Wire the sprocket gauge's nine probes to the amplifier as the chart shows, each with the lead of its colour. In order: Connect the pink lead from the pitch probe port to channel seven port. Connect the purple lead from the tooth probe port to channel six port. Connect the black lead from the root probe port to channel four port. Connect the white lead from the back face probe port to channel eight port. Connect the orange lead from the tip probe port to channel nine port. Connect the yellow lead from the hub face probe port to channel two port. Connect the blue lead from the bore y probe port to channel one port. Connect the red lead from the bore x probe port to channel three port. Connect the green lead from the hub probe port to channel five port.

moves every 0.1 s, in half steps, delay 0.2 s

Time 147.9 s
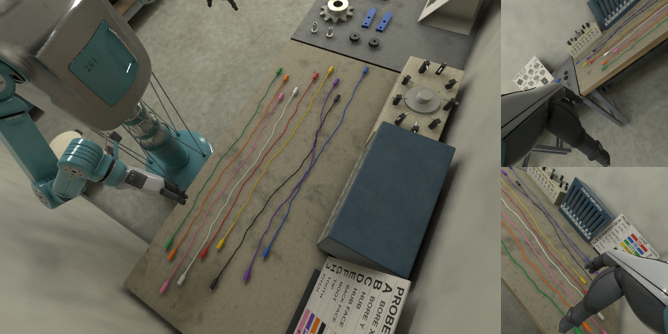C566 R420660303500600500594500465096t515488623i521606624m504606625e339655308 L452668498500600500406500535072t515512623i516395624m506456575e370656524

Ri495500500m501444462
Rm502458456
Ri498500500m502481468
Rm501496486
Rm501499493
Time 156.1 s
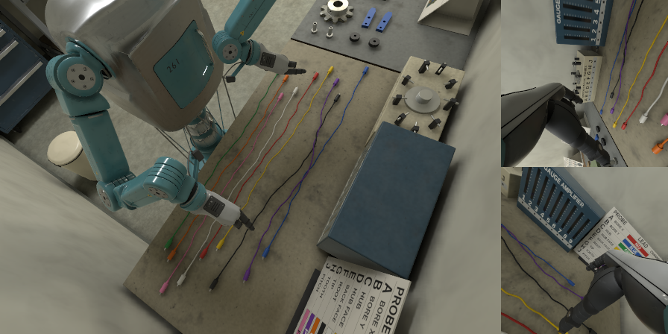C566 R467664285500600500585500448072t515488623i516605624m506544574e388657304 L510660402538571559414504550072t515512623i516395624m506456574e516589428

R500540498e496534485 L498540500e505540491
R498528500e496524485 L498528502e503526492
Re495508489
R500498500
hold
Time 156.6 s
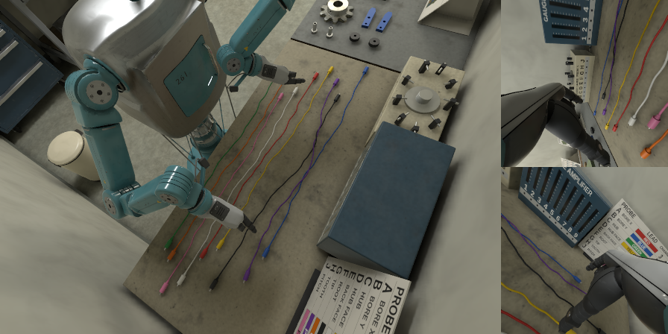C566 R468673285500600500585500448072t515488623i516605624m506544574e387665301 L510669402538570560414504551072t515512623i516395624m506456574e517598427

hold
hold
R491504495498500502500t500503501i499497501 L498504500t500497501i499503501e495496493
R481504488494500503500t500509501i499492501 L498508502t500491501i499508501e491492489
R470504481489500505500t500511501i500489501 L496512502t500489501i500511501e491494487
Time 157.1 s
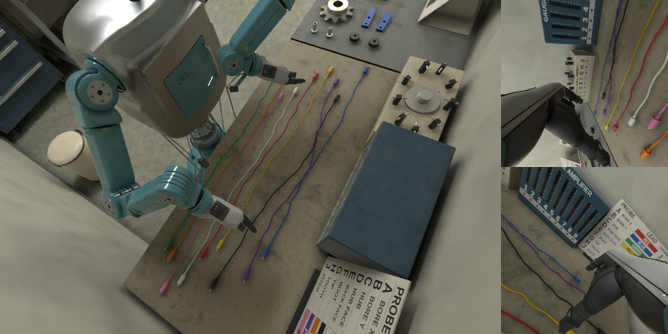C566 R468672285500600500585500448072t515488623i516605624m506544574e387664300 L510669402538570560414504550072t515512623i516395624m506456574e517598427

R464508476487500507500t500511500i500488500 L498516502t500489500i500512500e495500489
R461508471487500507500t500511500i500488500 L498516502498500500500t500489500i500512500e497506492
R459508471487500507500t500512500i500487500 L495516506t500488500i500513500e499512494
R459510473487500509500t500514500i500487500 L495516506t500486500i500513500e499510494
R461510471487500509500t500512500i500487500 L496518504t500488500i500513500
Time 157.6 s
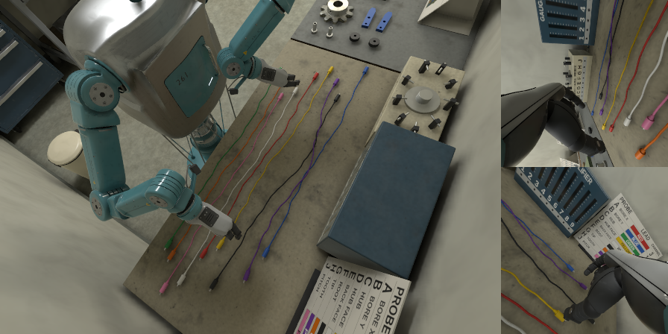C566 R457674277494599488585499448044t515506624i515586625m506544574e376662299 L509673403538571559414504550044t515494624i515414625m506456574e516598424

R461512471487500507500t500511500i500488500 L496520502t500489500i500512500
R461512471485500506500t500509500i500488500 L496518502t500491500i500512500
R459512473485500508500t500509500i500495500 L496516504t500491500i500505500
R461514473487500509500t500509500i500495500 L496516504t500491500i500505500
R461514473487500507500t500502499i500496499 L498518504t500498499i500504499
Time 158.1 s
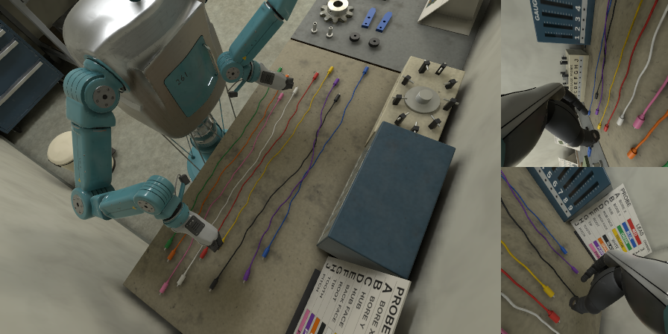C566 R446677269487596476585498448019t515522624i515568625m506544574e365659300 L507677404538571559414504550019t515478624i515432625m506457574e516601422

R461516473487500507500t501513497i502483496m500500498 L498518504t501487497i502517496m500500498
R461516473485500506500t500503500i500498500m500500501 L496518504t500497500i500502500m500500501
R461516471485500508500t501510498i501492498m500500499 L496518504t501490498i501508498m500500499
R461516471487500509500t499496501i499507502m500500501 L496516504t499504501i499493502m500500501
R461516473487500507500t499497501 L496516502t499503501
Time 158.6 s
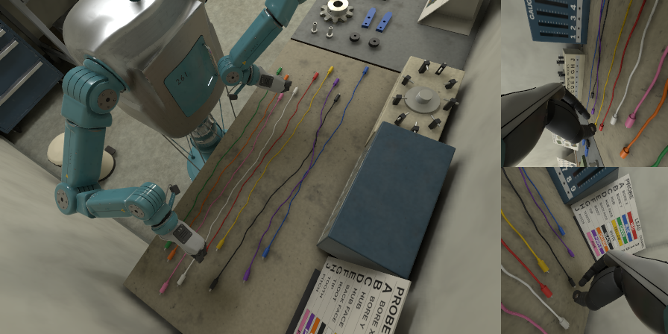C566 R435681262481591464586497449005t516532623i516560624m506544574e355657303 L506682405538571559414504550005t516468623i516440624m506457574e515605420

R461518473487500507500 L496518504
R463520474485502508500 L496518504
R463520474485502508500 L496516504
R463520474487500507500 L496518504
R461520473487500507500 L496518504
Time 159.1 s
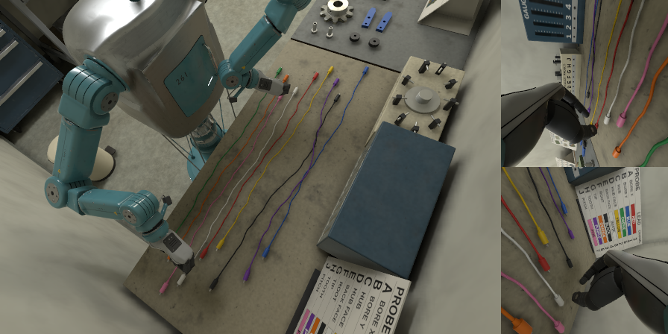C566 R424686254475584453586497448010t515529624i516564625m506544574e347656308 L505687406538571559414504550010t515471624i516436625m506456574e515609419

R463522474487500507500 L496516502
R463522474485500506500 L496516502
R462522476485500508500 L496518504
R464520476487500509500 L498516504
R468520478489500507500 L498516504
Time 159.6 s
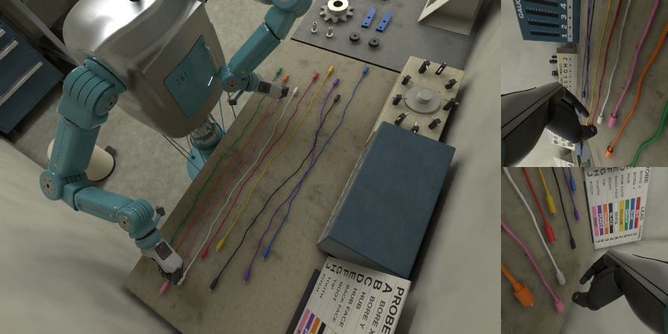C566 R415690247470577444586496449010t515529624i516564625m506544574e342656313 L504691407538571559414504550010t515471624i516436625m506456574e514612418

R476516483491500505500 L498512502
R485510490494500501500 L498506502
hold
R498502498 L500502500
hold
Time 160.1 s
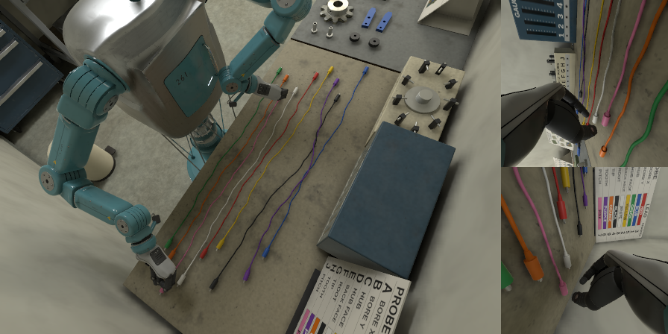C566 R408694243467571438586496449010t515529624i516564625m506544574e339657317 L504694407538571559414504550010t515471624i516436625m506456574e514615418

L500500500
hold
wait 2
Le502508504
Le505514511
hold
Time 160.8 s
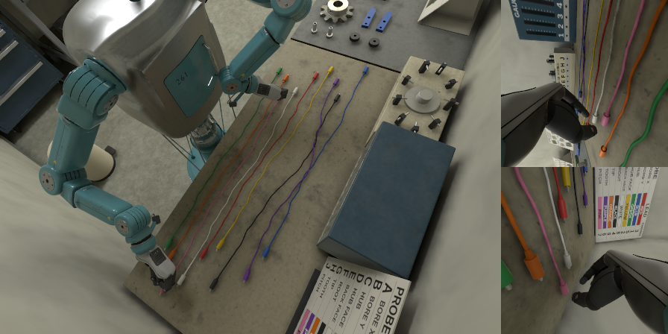C566 R408694242467571438586495449010t515529624i516564625m506544574e339657318 L504694407538571559414504550010t515471624i516436625m506456574e514616418

hold
hold
R500516500 L500516500
R498532500500502502500 L502532500
R498540500 L502540500
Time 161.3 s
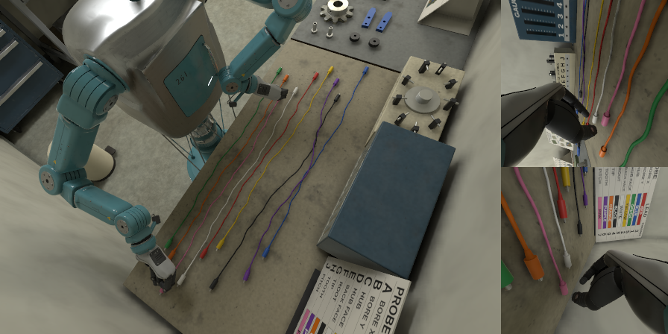C566 R408695242467571438586495449010t515529624i516564625m506544574e339658318 L504695407538571559414504550010t515471624i516436625m506456574e515618419

R500538500 L500538500
R500528500 L500530500
R500516500 L500518500
R500508500t501500500 Lt501500500
Lt503500500
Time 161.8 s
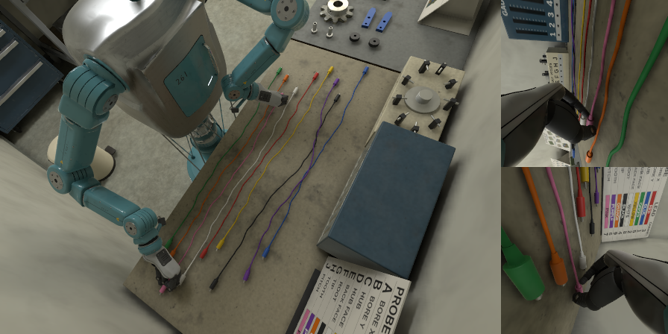C566 R408703242466570438586496449010t513529624i515564625m506544574e341661320 L504703407538571559414505550010t513471624i515436625m506456574e513624418

Rt503500500
L502506502500500500500t504500500
Rt504500500 Lt505500501
hold
Rt505500501 Lt506500501
R498504500i499501501 L502504502i500499500
Rt504502500i500499500 Lt505497500i500502500
Rt502505500i500495500 Lt503495500i500504500
Rt502505500i501493500
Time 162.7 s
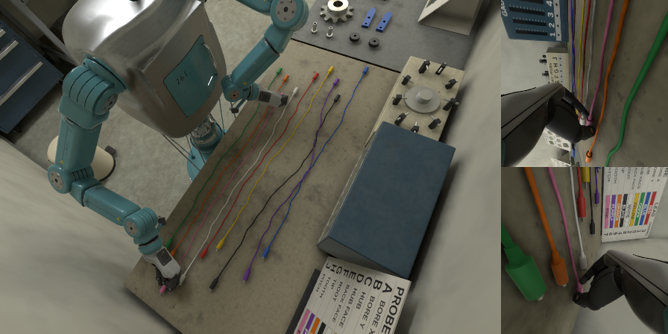C566 R408703242466570437586496449010t513529624i515565626m506544574e341661320 L504703407538571560414505550010t513471624i515435625m506456574e513624418

R500504498t502505500 Lt503494500i501505500
Rt502505500i501493500 Lt503494500i501506500
Rt502505500i501492499 Lt503494500i501506500
R498504500t502503499i501494498 Lt502494500i501507500
Rt502509497i502489496m500500498 Lt502495498i501506498
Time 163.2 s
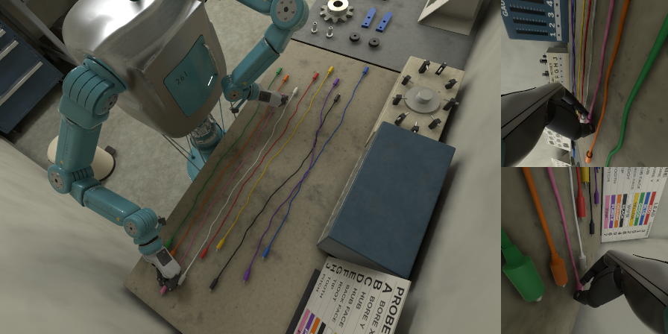C566 R408703242466570437586496449003t514533625i515559627m506544574e341661320 L504703407539570559414505550004t513466625i515439626m506456574e513624418

Rt503515495i503484494m500500497 Lt503490497i502511496m500500498
Rt503516494i503483493m500500497 Lt503484494i503517493m500500497
R498502502t502516494i503482493m500500497 L500504502t503484494i503519493m500500497
R498492502t502516495m500500497 L498492502t503484494m500500497
R498480500m500500497 L498480502t503485495m500500497
